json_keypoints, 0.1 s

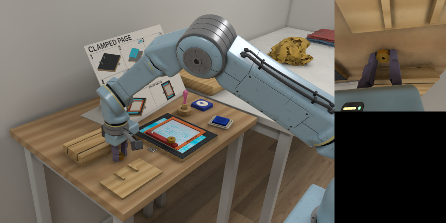R 651 151 814, 0 0 -100, -11 99 0, 25. Camera 44 682 1383, 56 -69 -46, -76 -65 5
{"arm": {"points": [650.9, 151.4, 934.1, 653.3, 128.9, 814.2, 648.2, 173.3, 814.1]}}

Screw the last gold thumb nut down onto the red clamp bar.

{"arm": {"points": [650.4, 146.4, 955.1, 653.2, 136.6, 835.1, 647.3, 155.7, 835.1]}}
